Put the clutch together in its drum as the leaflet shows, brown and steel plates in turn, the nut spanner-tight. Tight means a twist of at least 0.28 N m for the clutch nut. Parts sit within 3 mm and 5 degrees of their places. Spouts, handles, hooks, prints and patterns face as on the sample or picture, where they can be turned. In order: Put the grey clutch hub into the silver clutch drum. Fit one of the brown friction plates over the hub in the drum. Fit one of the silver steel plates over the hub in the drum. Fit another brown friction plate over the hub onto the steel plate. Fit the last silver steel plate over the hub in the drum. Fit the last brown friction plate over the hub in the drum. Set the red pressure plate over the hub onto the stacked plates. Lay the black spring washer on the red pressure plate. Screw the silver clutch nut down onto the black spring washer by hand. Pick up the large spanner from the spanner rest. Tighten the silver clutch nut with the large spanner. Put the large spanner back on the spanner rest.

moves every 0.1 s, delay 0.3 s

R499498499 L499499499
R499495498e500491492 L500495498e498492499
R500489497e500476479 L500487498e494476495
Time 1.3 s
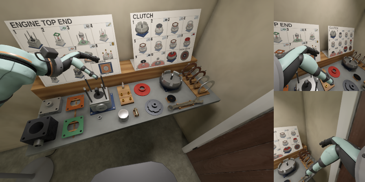C550 R599540304459568561572484567081t513490603i518589604m503590605e630569220 L461561331576562517519505402081t513510603i518411604m503411605e378573263

R500481496501500500500e499462474 L500479497501500500500e494464492
R500474496e500456477 L499474496e495460491
R499471497e501454483 L499472497e497461493
R499475499e501461488 L499476500e499466495
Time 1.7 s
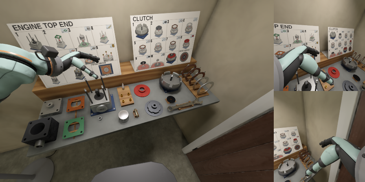C550 R599540305459568561572484567081t513490603i518589604m503590605e629567217 L461560332576562518519505402081t513510603i518411604m503411605e377571264

R500480501e501468492 L499481501e500472495
R500481501e501471493 L499482501e500474495
R499481501e501471493 L499481500e500474495
R499486500e500473493 L499486499e500478495
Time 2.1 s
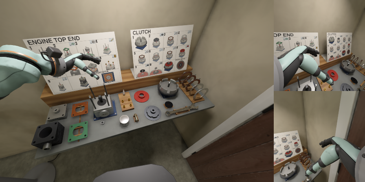C547 R598539310458567561572483567081t513490603i518589604m503590605e629558215 L460560337576562518519505402081t513510603i518411604m503411605e375564266

R499493499e500482493 Le500486496
R499498499500500500500 L500499499
R500499499 L500499500499500500500
hold
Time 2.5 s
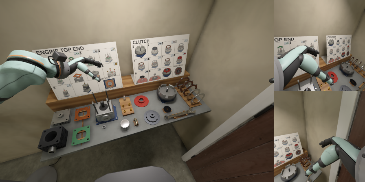C546 R598542314458567561572483567081t513490603i518589604m503590605e629555215 L459563341576562518519505402081t513510603i518411604m503411605e374563267

hold
B500500501
L499498498 B504502510
B510506526
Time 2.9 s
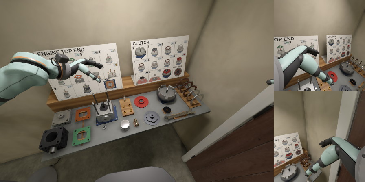C546 R598543315458567561572484567081t513490603i518589604m503590605e629554214 L459564341576562517519504402081t513510603i518411604m503411605e374562267

B514509540
B516510546
B515508540
B509505524
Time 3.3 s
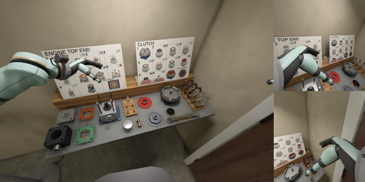C545 R597543315458567561572483567081t513490603i518589604m503590605e627554215 L459563341576563518519505402081t513510603i518411604m503411605e373562268

R503498496500500500500
hold
hold
R501499499
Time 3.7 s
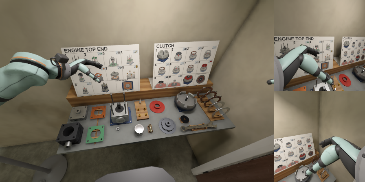C546 R598543314459568561572484567081t513490603i518589604m503590605e630554212 L459564341576562517519504402081t513510603i518411604m503411605e376562265

hold
hold
hold
hold
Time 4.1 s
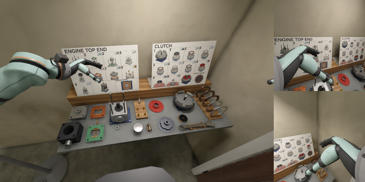C545 R598542315458567561572483567081t513490603i518589604m503590605e628554215 L459563341576563518519505402081t513510603i518411604m503411605e373562268

hold
hold
R499506502499498499500t500505501i500495501m500494500e502508505 L500499499
R497515506497497498500t500511501i500489501m500489500e503514510
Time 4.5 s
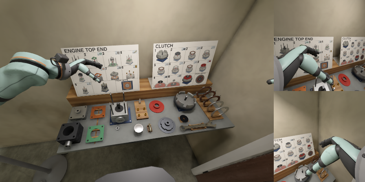C546 R598543315459568561572484567081t513490603i518589604m503590605e629553213 L459564341576562517519504402081t513510603i518411604m503411605e375562266

R496525510495495496500i500488501m500488500e503522515 Le501501501
R495534514494492495500t500512500i500488500m500488500e502520516
R492540516493490494500t500512500i500489500m500488500e502511512
R487544515493488492500t500505500i500498500m500498500
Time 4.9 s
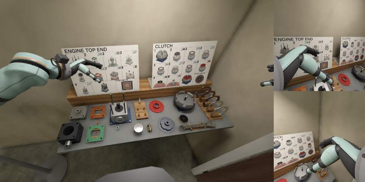C546 R597548316458570557569484570073t513497605i518581606m503582605e629556216 L459564341576562517519504402081t513510603i518411604m503411605e374562267

R482544514493487491500t501519498i500489499m500493499
R478542514493486491500t500504500i500497500m500496500
R475539513494485491500t501514498i500491499m500494499
R474537512495485491500t500495500i500502500m500499500
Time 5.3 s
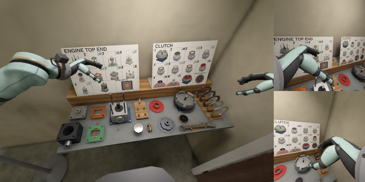C546 R593565322457579545557485581051t513507605i518571606m503571605e630563223 L459564341576563517519504402081t513510603i518411604m503411605e374562267

R472534509496484490500i500502500
R471531507497484490500t499493501
R471528506497484490500
R471527504497484490500
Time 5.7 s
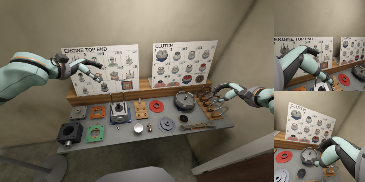C546 R583584328461588528536487592035t513518604i518564605m504567605e632560233 L459564341576563517519504402081t513510603i518411604m503411605e374562267

R471525503498484490500
R472522501498485491500e494486538
R474520500499485490500e495511532
R475520499500484490500
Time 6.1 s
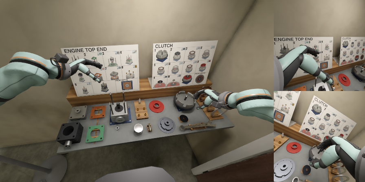C546 R571598331471595515510488599044t513511604i518567605m503568605e632552247 L459564341576563517519504402081t513510603i518411604m503411605e374562267

R475520498499484490500
R476518497499484490500
R477517495500484490500
R478516495501485489500
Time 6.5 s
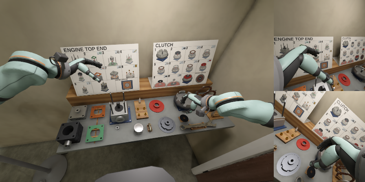C546 R558609331485599507481490598044t513511605i518567605m503568605e630555261 L459563341576562517519504402081t513510603i518411604m503411605e374561266

R479516495501485489500
R481518495501485490500
R485526496501487492500
R491533497501491494500
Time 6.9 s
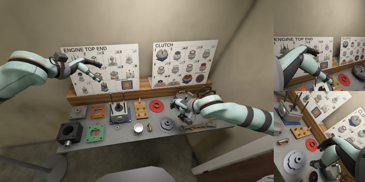C546 R550617329498600506460494591044t513511605i518567605m503568605e625569271 L459563341576563517519504402081t513510603i518411604m503411605e374561267

R498534499500495497500
R502531501
R503523501
R502515500
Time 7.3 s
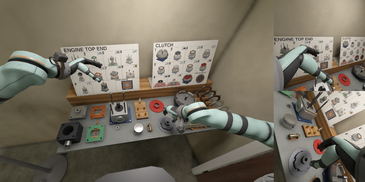C546 R543631328511599508442500581044t513511605i518567605m503568605e620580275 L459563340576562517519504402081t513510603i518411604m503411605e374561266

hold
R500501499
hold
hold
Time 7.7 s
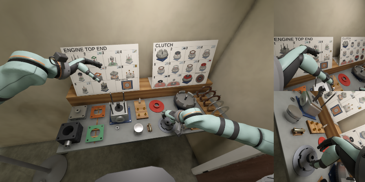C546 R544641329511599508441500581044t513511605i518567605m503568605e618586273 L459563341576562517519504402081t513510603i518411604m503411605e374561266

hold
hold
R500497499
R500496499
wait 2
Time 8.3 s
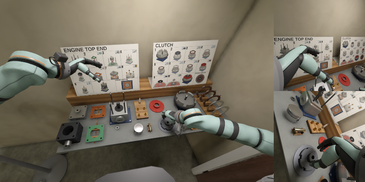C546 R544641329511599508441500581044t513511605i518567605m503568605e618586272 L459563341576562517519504402081t513510603i518411604m503411605e374561266

hold
R502505501
R503511503
R503512503
R502512502
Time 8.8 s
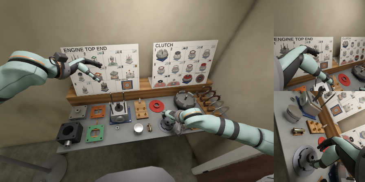C546 R544640329511599508441500581044t513511605i518567605m503568605e618586272 L459563341576562517519504402081t513510603i518411604m503411605e374561266

R502512501
R502510500
R501505499
hold
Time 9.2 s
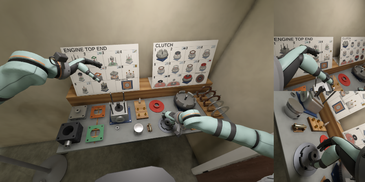C546 R546646330511599508441500581044t513511605i518567605m503568605e617588271 L459563341576562517519504402081t513510603i518411604m503411605e374561266

hold
R499499500
Rt500504500i500497500m500498500
R500499500t500506500i500495500m500495500
Ri500495500
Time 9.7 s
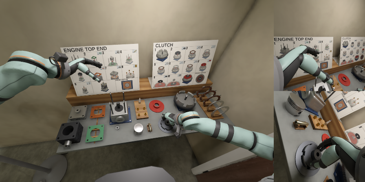C546 R546649331511599508441500581044t513511605i518567605m503568605e617589271 L459563341576562517519504402081t513510603i518411604m503411605e374561266

Rt500505500i500495500m500496500
Rt500504500i500495500m500496500
Rt500504500i500495500m500496500
Rt500499500i500495500m500496500
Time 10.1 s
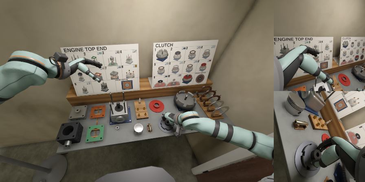C546 R546649331511599508441500581038t513515605i518564605m504565605e617590271 L459563341576562517519504402081t513510603i518411604m503411605e374561266

Ri500495500m500496501
Ri500499500m500496501
Rm500495500
Ri500501500m500494500
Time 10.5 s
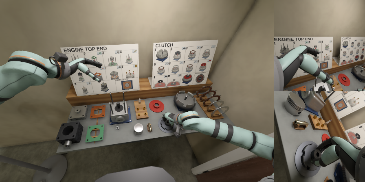C546 R546649331511599508441500581029t513518605i518559605m504560605e617590271 L459563341576562517519504402081t513510603i518411604m503411605e374561267

Rm500496500
Rt500506499i500496499m500498499
Rt501510498i500494498
R500497499i500495499
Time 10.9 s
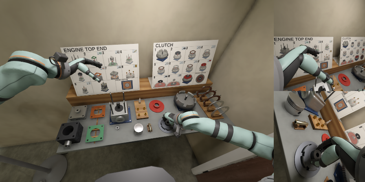C546 R546649331511599508441500581028t513516605i518558606m504555606e617590271 L459563340576562517519504402081t513510603i518411604m503411605e374561266

R500491499i500495499m500497498
R500483500t500510499i500494499m500496499
R504473504t500510498i499492498m500496499
R510465509t500510498i499493498
R516462515t501508498i500494499m500497499
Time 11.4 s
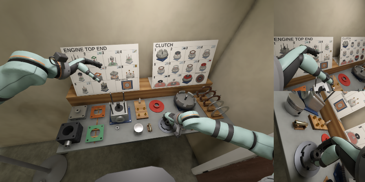C546 R546648331511599508441500581025t513518604i518557605m503554605e617589271 L459563340576562517519504402081t513510603i518411604m503411605e374561266

R521461521t500496502i500503502m500500501
R519469519t499498502i500501502m500497501
R509484509t499498502i500500501
Rt500503501i500496500m500496500
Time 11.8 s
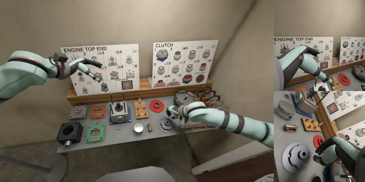C546 R549636334511599508441500581009t513529602i517549603m503551604e621578274 L459563341576562517519504402081t513510603i518411604m503411605e374561267

Rt500504500i500495500m500495500
Rt500505500i500496500m500495500
Rt500505500i500495500m500495500
R499499498t500495500i500507500m500508500
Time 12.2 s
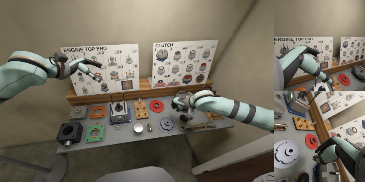C546 R555626341511599508441500581008t513528604i517548605m503548605e623570275 L459563340576562517519504402081t513510603i518411604m503411605e374561266

R497501496500499500500t500488500i500514500m500514500
R493504493500498500500t500482500i500520500m500516500
R490506489500498500500t500483500i500518500m500516500
R487509485500497500500m500513500
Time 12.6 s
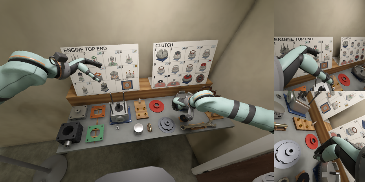C546 R555626340511599508441500581000t513532604i517544605m503543605e623570275 L459563340576562517519504402081t513510603i518411604m503411605e374561266

R484512482501496500500
R483514483501496500500
R487517486500497499500
R491518490500498500500
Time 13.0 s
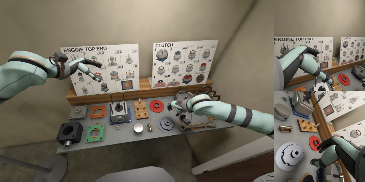C546 R552629337511599508439500579035t513515605i518564606m503561605e622574275 L459563340576562517519504402081t513510603i518411604m503411605e374561266

R496517495
R500514498500499500500
R501509499
R500504499
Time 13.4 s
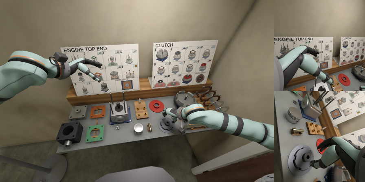C546 R545638330511599509435500576044t513511604i518568605m503568605e620582274 L459563341576562517519504402081t513510603i518411604m503411605e374561266

R500501500
hold
hold
R500503499
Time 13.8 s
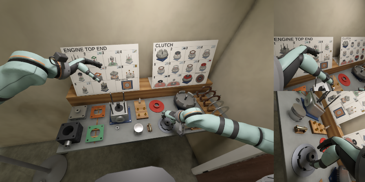C546 R545642330510599509434500575044t513511604i518568605m503568605e619585273 L459563341576562517519504402081t513510603i518411604m503411605e374561266

R501507499
R501508499
R502509500
R502508500
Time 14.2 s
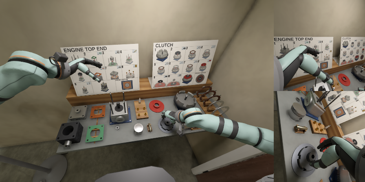C546 R545644330511599509434500575044t513511604i518568605m503568605e619585272 L459563341576562517519504402081t513510603i518411604m503411605e374561266

R500506500
hold
R500500499
hold
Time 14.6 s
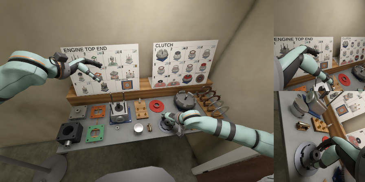C546 R546648331511599509434500575044t513511604i518568605m503568605e618587271 L459563341576562517519504402081t513510603i518411604m503411605e374561266

hold
R500498499t500504500i500497500m500497500
Rt500506500i500495500m500495500
Ri500495500m500495500
Rt500505500i500495500m500495500
Rt500504500i500495500m500495500
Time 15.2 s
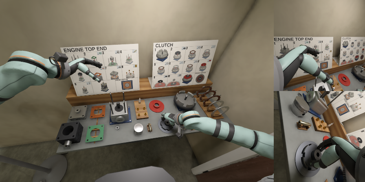C546 R546649331510599509434500575043t513512605i518567605m503567605e618588271 L459563341576562517519504402081t513510603i518411604m503411605e374561266

Rt500504500i500495500m500495500
Rt500504500i500495500m500495500
Rt500499500i500495500m500495500
Ri500499500m500495500
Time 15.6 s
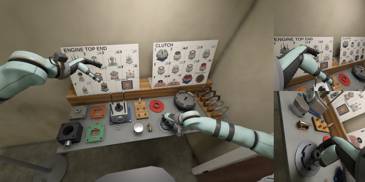C546 R546649331510599509434500575031t513517605i517561605m503561605e618588271 L459563341576562517519504402081t513510603i518411604m503411605e374561266

Rt500505499i500497499m500499499
Rt501514497i500494498m500499499
Rt501516497i500492498m500499499
Rm500497499
Ri500491498
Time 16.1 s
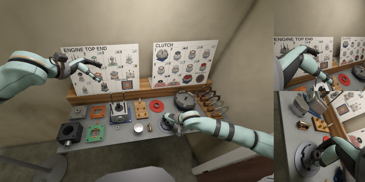C546 R546649331511599509434500575026t513518605i518557605m503556605e618588271 L459563341576562517519504402081t513510603i518411604m503411605e374561266

R500498499t501513497m500496499
R500494499
R500489499t501514496i499490497
R500485499t501515496i499489497
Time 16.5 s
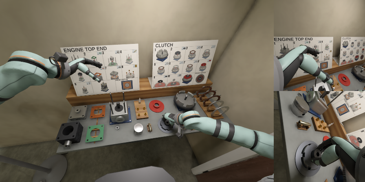C546 R546649331510599509434500575024t513520605i518557606m503556605e618588271 L459563341576562517519504402081t513510603i518411604m503411605e374561267

R499484499t501516495i499488496m501496498
R499485499t502517495i499487496m501495498
R500488499
R500493499
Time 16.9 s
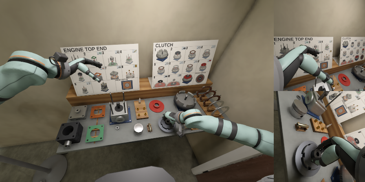C546 R546646330510599509434500575024t513521604i518557606m503556605e618586272 L459563340576562517519504402081t513510603i518411604m503411605e374561266

hold
hold
R503492503500501500500
R508484507500502500500
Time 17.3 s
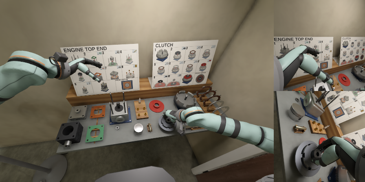C546 R546642331510599509434500575023t513521604i518557605m504556605e619584273 L459563340576562517519504402081t513510603i518411604m503411605e374561266

R514475513500502500500
R518467518500503500500
R522462522500504500500
R525461525500504501500
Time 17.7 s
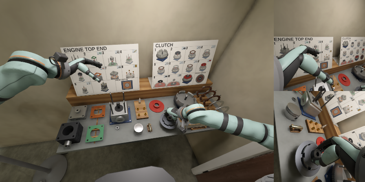C546 R548637333511599509436500576023t513521604i518557605m504556605e620581273 L459563340576562517519504402081t513510603i518411604m503411605e374561266

R528467529500505501500
R532476533500506500500
R535486535501506500500
R537494536501507500500
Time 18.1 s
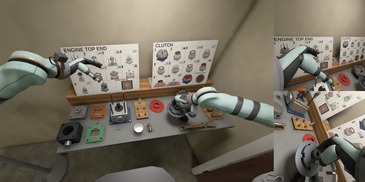C546 R557624342510599508439500579023t513521604i518557605m504556605e624567275 L459563340576562517519504402081t513510603i518411604m503411605e374561266

R536497536500507500500
R532499533500506500500
R522502523501504500500
R513504513
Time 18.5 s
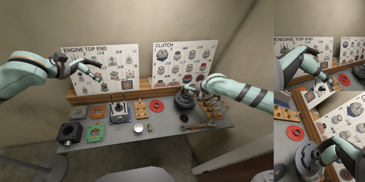C546 R574618360510599507448499586023t513521604i518557605m504556605e624562277 L459563340576562517519504402081t513510603i518411604m503411605e374561266

R506502504500501499500
hold
hold
R499498499
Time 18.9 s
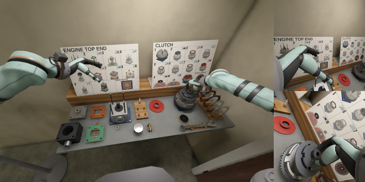C546 R583619370510599506453499588023t513521604i518557605m504556605e621564281 L459563340576563517519504402081t513510603i518411604m503411605e374561266

R499498499501500500500
hold
hold
hold
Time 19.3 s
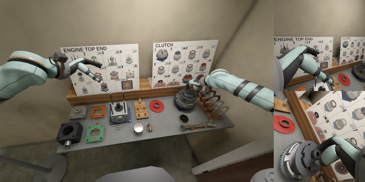C546 R583619370511599506453499588023t513521604i518557605m504556605e621564281 L459563340576562517519504402081t513510603i518411604m503411605e374561266

hold
hold
R499497498
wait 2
R498503500
R498508501
R498511500
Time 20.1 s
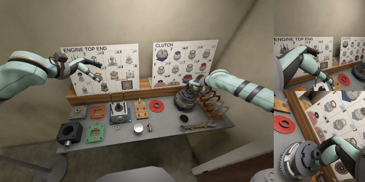C546 R583619370510599507453499588023t513521604i518557605m504556605e621564281 L459563340576562517519504402081t513510603i518411604m503411605e374561266

R499512499
R499512499
R499512499
R500512499
